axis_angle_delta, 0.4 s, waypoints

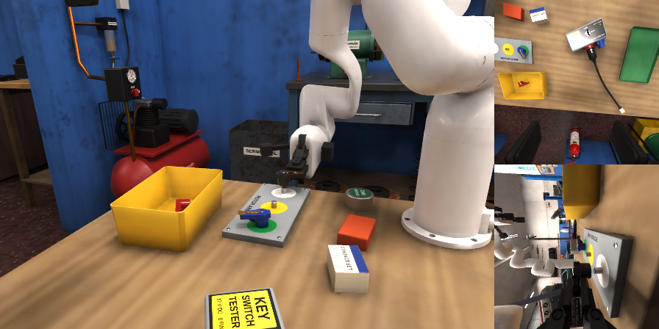R 309 -427 53, 10 99 -8, -1 -8 -100, 9. L 463 -17 339, 0 0 -100, 0 100 0, 89. Camera 227 232 290, 26 -91 -33, -96 -26 -3

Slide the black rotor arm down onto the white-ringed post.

right position: 0.0 0.1 -0.6; rotation: -0.30 0.64 0.71 0.7; gripper: 0.0
left position: 0.0 0.0 0.0
